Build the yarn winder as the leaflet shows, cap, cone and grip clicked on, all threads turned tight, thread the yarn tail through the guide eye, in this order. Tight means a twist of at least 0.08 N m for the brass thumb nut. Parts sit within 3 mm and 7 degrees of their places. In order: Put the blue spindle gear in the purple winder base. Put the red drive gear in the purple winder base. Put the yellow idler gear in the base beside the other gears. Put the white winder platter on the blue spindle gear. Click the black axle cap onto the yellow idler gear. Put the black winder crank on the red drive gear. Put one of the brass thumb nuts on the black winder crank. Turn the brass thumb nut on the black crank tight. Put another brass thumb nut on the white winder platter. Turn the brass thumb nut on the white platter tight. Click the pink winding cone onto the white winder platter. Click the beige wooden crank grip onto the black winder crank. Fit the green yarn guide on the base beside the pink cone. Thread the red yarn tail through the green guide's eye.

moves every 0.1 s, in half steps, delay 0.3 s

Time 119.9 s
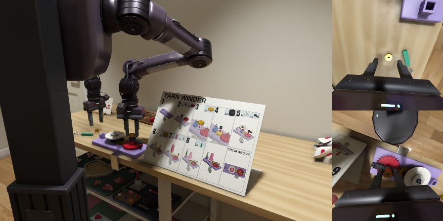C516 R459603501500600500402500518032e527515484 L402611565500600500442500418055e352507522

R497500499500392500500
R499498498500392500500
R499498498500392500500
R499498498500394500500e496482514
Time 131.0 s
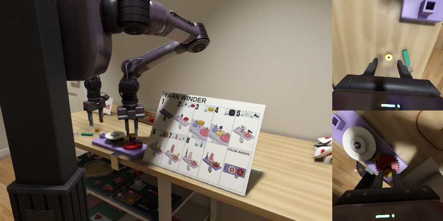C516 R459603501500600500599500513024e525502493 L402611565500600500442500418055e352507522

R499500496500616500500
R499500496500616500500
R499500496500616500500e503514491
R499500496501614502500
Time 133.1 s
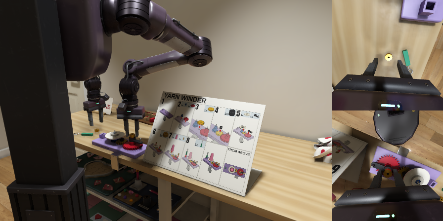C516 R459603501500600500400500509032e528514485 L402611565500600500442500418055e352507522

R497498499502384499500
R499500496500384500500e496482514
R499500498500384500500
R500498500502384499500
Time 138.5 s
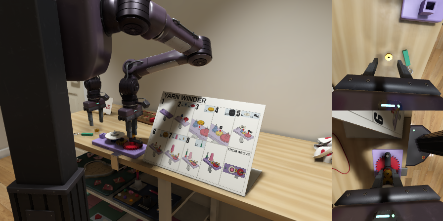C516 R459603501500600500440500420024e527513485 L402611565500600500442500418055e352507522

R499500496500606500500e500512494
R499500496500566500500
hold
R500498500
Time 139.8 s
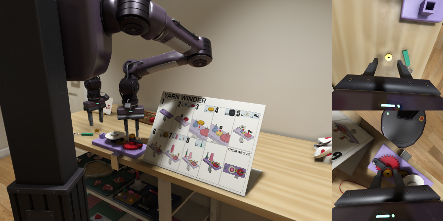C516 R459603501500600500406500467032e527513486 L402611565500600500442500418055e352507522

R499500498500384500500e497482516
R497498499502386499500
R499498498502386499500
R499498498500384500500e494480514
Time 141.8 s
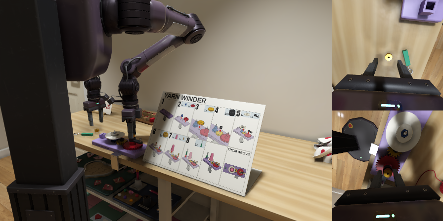C516 R459603501500600500503500600032e521492500 L402611565500600500442500418055e352507522

R499498498500434500500
hold
hold
hold
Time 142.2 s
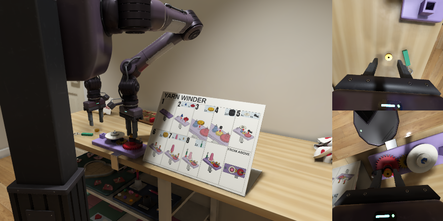C516 R459603501500600500426500567032e518489502 L402611565500600500442500418055e352507522

hold
hold
R499498498500548500500
R499498498500598500500
R499498498500614500500
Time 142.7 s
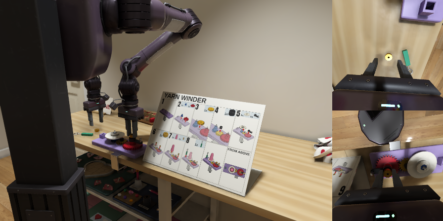C516 R459603501500600500420500560024e518488502 L402611565500600500442500418055e352507522

R499498498500616500500
R501498497500616500500
R501498497500616500500e511516488
R501498497500614500500
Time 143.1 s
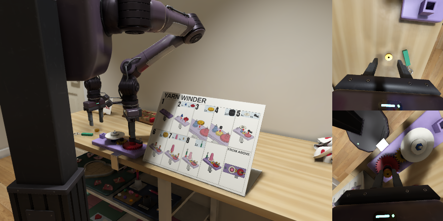C516 R459603501500600500478500598024e521493500 L402611565500600500442500418055e352507522

R501498496500616500500
R501498496500616500500
R501498496500614500500
R501498496500616500500
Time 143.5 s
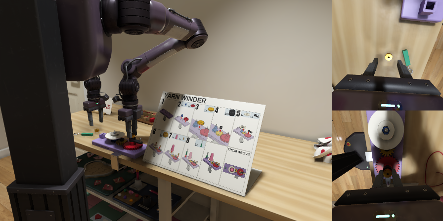C516 R459603501500600500571500571024e524499495 L402611565500600500442500418055e352507522

R499498496500616500500e503516491
R499498496500616500500
R499498496500614500500
R499498496500614500500
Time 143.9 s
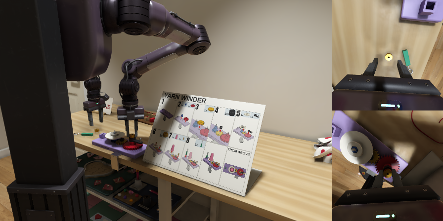C516 R459603501500600500599500489024e526504492 L402611565500600500442500418055e352507522

R499498496500616500500e501516491
R499498496500616500500
R499498496500616500500
R501498497500618500500e503512491
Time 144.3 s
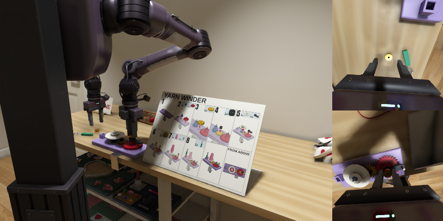C516 R459604501500600500564500423024e527507490 L402611565500600500442500418055e352507522

R501498497500618500500
R499498496500618500500
R499498496500618500500e500510494
R499500498500618500500e499496504
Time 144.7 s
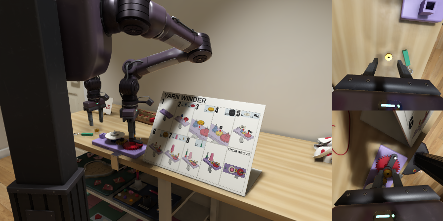C516 R459603501500600500481500402025e527510487 L402611565500600500442500418055e352507522

R497500499500618500500
R497498499500616500500
R499498498500610500500e499512492
R499500498502568499500
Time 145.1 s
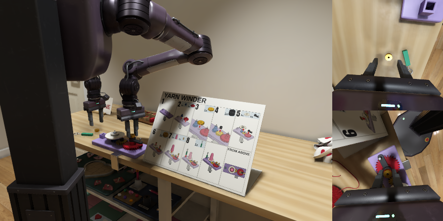C516 R459603501500600500407500463025e527513486 L402611565500600500442500418055e352507522

R500500500502524499500
R499500498500506500500
hold
hold
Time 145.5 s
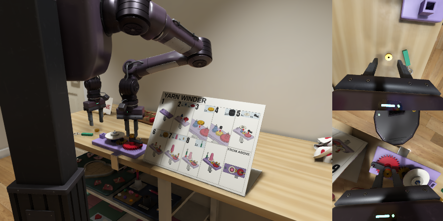C516 R459603501500600500401500514024e527514484 L402611565500600500442500418055e352507522

R499500498500502500514
hold
hold
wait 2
R499498498
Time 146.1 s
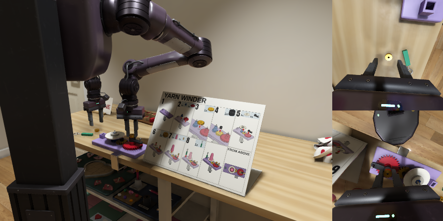C516 R459603501500600500401500515024e527514484 L402611565500600500442500418055e352507522

R499494498 L499500496500498500493
R501474504e503480510 L499508496500488500500
R505454515500502500505e505454523 L498516494500476500486
R520444544500508500500e510432526 L500526494500468500500
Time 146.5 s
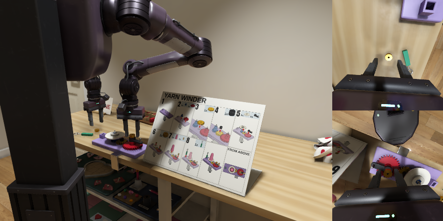C516 R459603501500600500401500516038e527514484 L402611565500600500442500418055e352507522

R537444570500512500510e514424518 L498532494500466500500
R551448587500512500500e513434508 L498530494500476500500
R558454588500512500505e513450500 L499524496
R566462586500514500500e510462497 L499514498
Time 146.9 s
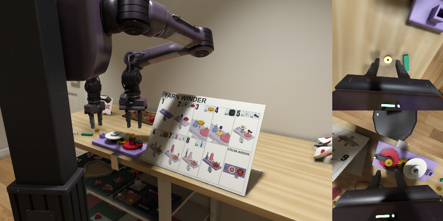C516 R462593508500600500402500520046e529505488 L402615564500600500459500409041e353510521

R573468584500514500504 L499506496502502499474
R581472577500514500500
R590478565502514499505 L497498497500500500500
R601486552502512499500
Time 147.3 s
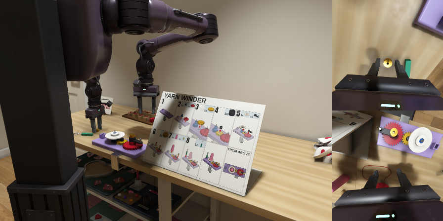C516 R476584528500600500405500530057e533493488 L402620564500600500466500406034e355514520

R606496535499512498505 L499498498
R611504512499514498500
R611512494502514499504e522496465
R609520473502514499500e524498458
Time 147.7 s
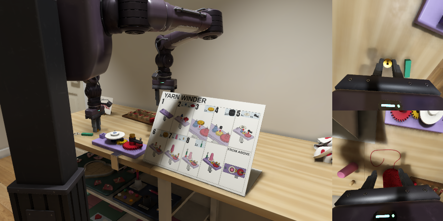C516 R501581543500600500409500540067e537490482 L402620564500600500466500406023e355514520

R605524460502514499500e525500452
R599528449500514500500
R592530445500512500500
R576526448501510497500
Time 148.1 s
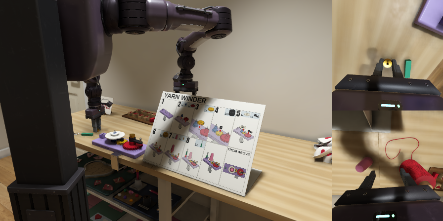C516 R526585538500600500414499550071e543489471 L402620564500600500466500406023e355514520

R557520456501508497500
R530510476500506500500
R508502491
hold
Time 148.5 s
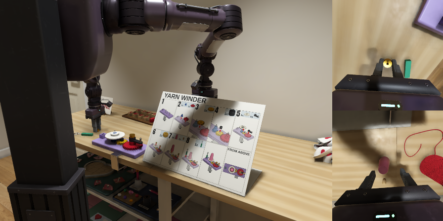C516 R544591528500600500418500557071e547489460 L402620564500600500466500406023e355514520

hold
hold
hold
hold
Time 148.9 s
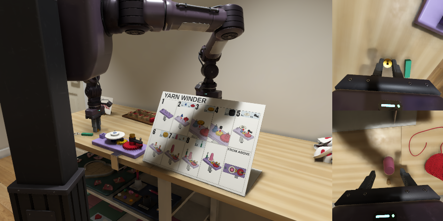C516 R545592527500600500419500558071e547489460 L402620564500600500466500406023e355514520

R495496497
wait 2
R497498499
hold
L499486496500498500500
L501462496500496500500
L512446477499488498500
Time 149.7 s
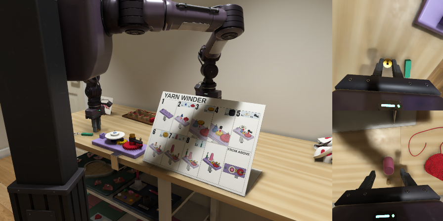C516 R545592527500600500419500558071e547489460 L402620564500600500466500406023e355514520

L533446447499474498500
L551454425500464500500
L562462413500462500500
L565464410500460500500e520498504
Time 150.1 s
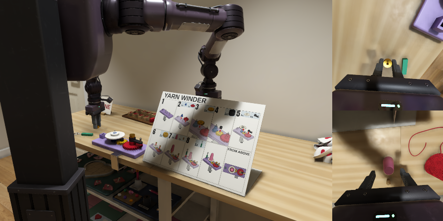C516 R545592527500600500419500558071e547489460 L404614562500600500470500405023e351511520

L565462410498460501500e535472516
L563460410497460499500e545454523
L562458411497460499500e555448522
L558462414500460500500e564448517
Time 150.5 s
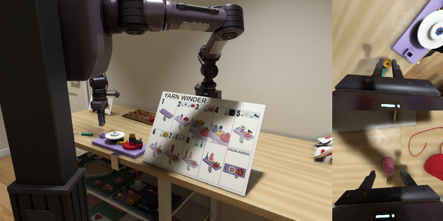C516 R545592527500600500419500558071e547489460 L417604544500600501499501400023e351512520

L554474420500462500500e566466508
L539496439498472501500e551480502
L517524469497484499500e537496498
L504530492499492498500
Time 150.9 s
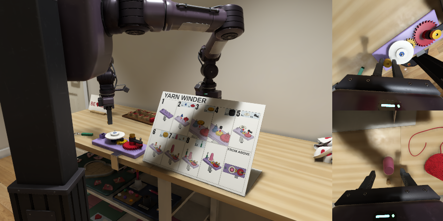C516 R545592527500600500419500558071e547489460 L431596525500600500529500404023e362501525

hold
L496502499
L497498499
hold
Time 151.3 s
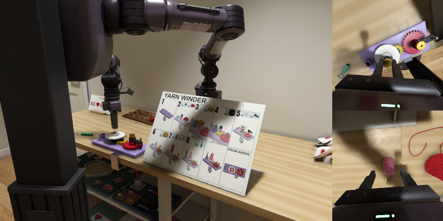C516 R545592527500600500419500558071e547490460 L437599517500600500542500409023e370499525

L499500498
L498504501501500502500
L498506501
L497508499
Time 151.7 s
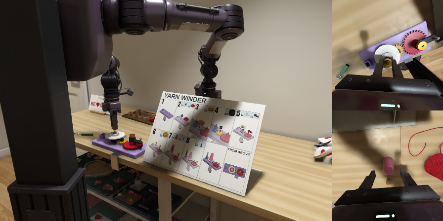C516 R544592527500600500418500558071e547490460 L437599517501600500542499409023e370500525

L497510497
L497510497
L499510498
L499510498
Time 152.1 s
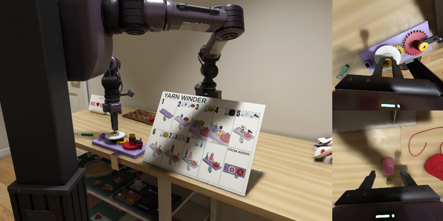C516 R545592527500600500419500558071e547490460 L437601517499600500542500409023e371501524

L497498499
hold
hold
hold
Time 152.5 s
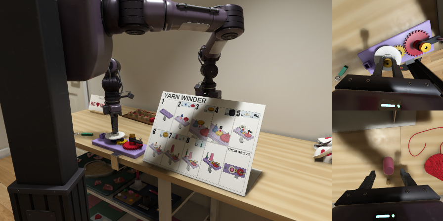C516 R544592527500600500419500558071e547490460 L437603517499600500542500409023e371502524

hold
hold
L499498496500548500500
L499498496500594500500
L497498497500608500500e518464505
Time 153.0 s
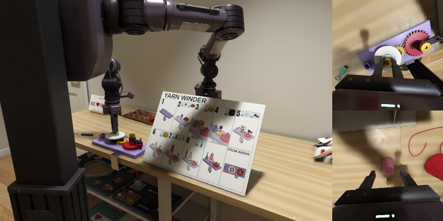C516 R545592527500600500419500558071e547490460 L437603517500600500542500409023e371502524

L497498499500610500500
L497498499500610500500e528458502
L497498499500610500500
L497498499500610500500
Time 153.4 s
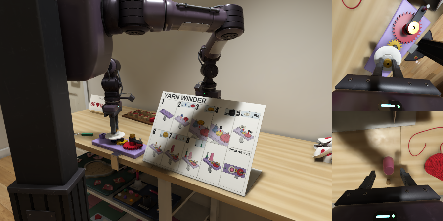C516 R545592527500600500419500558071e547490460 L437603517500600500477500403023e373497525

L498498501500610500500e522476497
L498498501500610500500e512494498
L500498500500608500500e506498498
L500498500502608499500e506500498
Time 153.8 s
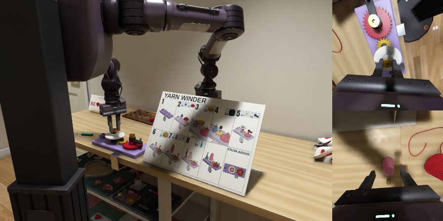C516 R545592527500600500419500558071e547490460 L437603517500600500411500454023e378488525

L500498500502610499500e502504499
L500498500500610500500e502506499
L500498500500610500500e504500499
L502498499500610500500e504502499
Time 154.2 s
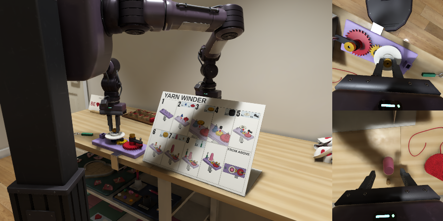C516 R544591527500600500419500558071e547489460 L436603517500600500406500535023e379486525

L502498499500610500500e506500498
L502498499499610498500e502502499
L502498499499610498500e502500499
L502498499499610498500e502502499
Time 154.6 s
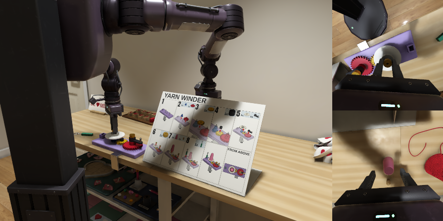C516 R544592527500600500419500558071e547490460 L436603517499600500465500594023e379486525

L501500497499610498500e502502499
Re497504505 L501500497500610500500e502504499
L501500497500610500510e506502498
L501500497499610498509
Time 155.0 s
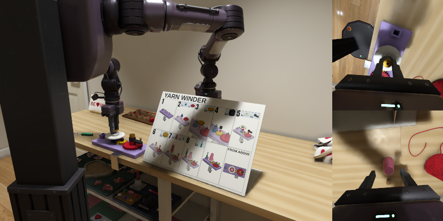C516 R544592527500600500419500558071e547490460 L436603517499600500556500583023e380486525

L501500496500602500500
L501500496500564500500
hold
L497498499
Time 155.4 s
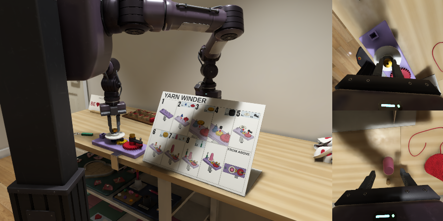C516 R544592527500600500418500558071e547490460 L436603517500600501597500524023e381484524

hold
L496498499500500500500
hold
hold
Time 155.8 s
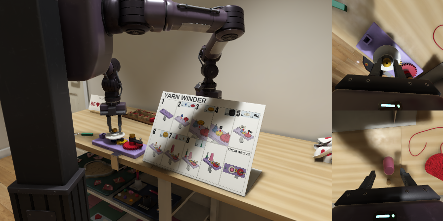C516 R545592527500600500419500558071e547490460 L437603517500600500600500505032e384481524

hold
L499500498500450500500
L497498497500402500500
L496498499500386500500
L497498499502386499500
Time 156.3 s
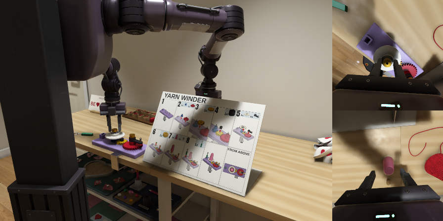C516 R545592527500600500419500558071e547490460 L437603517500600500600500505032e383481524

L499500496502386499500
L499500498499386498500
L497498499499384498500
L497498499500384500500
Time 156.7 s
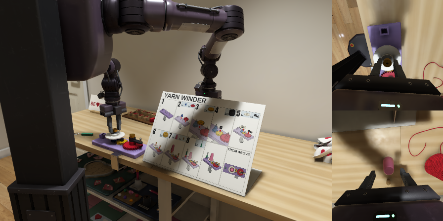C516 R544592527500600500419500558071e547490460 L437603517500600500565500576032e377490525

L499498498500386500500
L497498499500386500500
L497500499502386499500
L499500498502386499500
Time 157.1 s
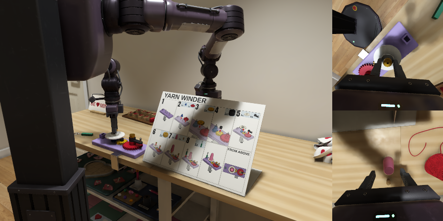C516 R545592527500600500419500558071e547490460 L437603517500600500481500598032e372499524

L499498496500386500500e501512497
L497498497500386500500e504500501
L499498498500386500500e504502499
L499498498500386500500e506496500
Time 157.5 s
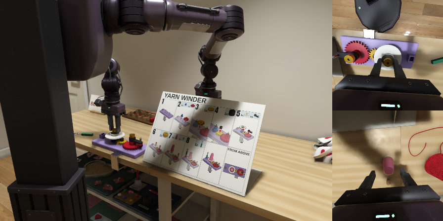C516 R544592527500600500419500558071e547490460 L437603517500600500407500538032e368507523

L497498499500386500500e504498501
L497498499502384499500e504498501
L497500497502384499500e504502499
L499498498500386500500e504502499
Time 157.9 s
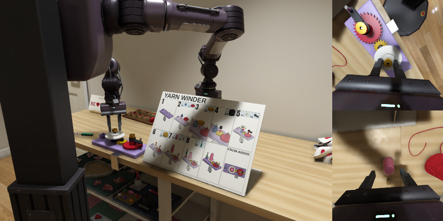C516 R545592527500600500419500558071e547490460 L437603517500600500407500463032e369507523

L497498499499386498500e504496501
L497498499499384498500e503496501
L497500499500384500500e504502499
L497500499500384500486e503508497
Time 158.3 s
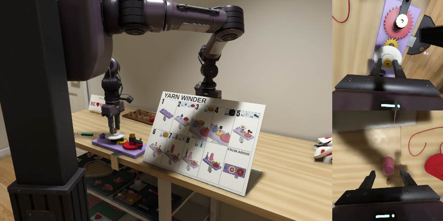C516 R545592527500600500419500558071e547490460 L437603517500600500481500402032e368507523

L499498496500386500500
L497498497500394500500e496522493
L497498499500434500500
L499498498499478498500
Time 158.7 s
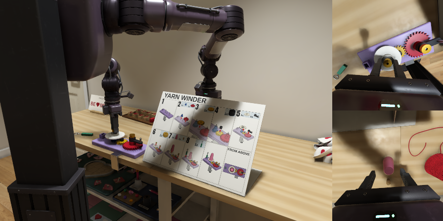C516 R545592527500600500419500558071e547490460 L437603517500600500564501423032e368509522

hold
hold
L499498498500500500494
hold
